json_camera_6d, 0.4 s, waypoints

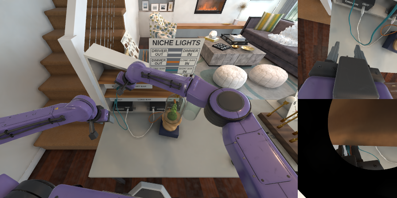R -174 -64 620, -60 25 76, 77 44 46, 26. L -221 115 572, 8 39 92, 100 -7 -6, 49. Base. Camera 673, 0 -68 -73
{"right": {"position": [-0.174, -0.064, 0.620], "rotation": [0.218, -0.862, 0.458, 0.768, 0.441, 0.464], "gripper": 0.026}, "left": {"position": [-0.221, 0.115, 0.572], "rotation": [-0.038, -0.917, 0.396, 0.996, -0.065, -0.056], "gripper": 0.049}, "base": [0.000, 0.000, 0.000]}

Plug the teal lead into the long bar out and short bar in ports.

{"right": {"position": [-0.165, -0.067, 0.605], "rotation": [0.217, -0.863, 0.457, 0.771, 0.439, 0.462], "gripper": 0.035}, "left": {"position": [-0.221, 0.115, 0.571], "rotation": [-0.038, -0.918, 0.396, 0.996, -0.065, -0.056], "gripper": 0.049}, "base": [0.000, 0.000, 0.000]}
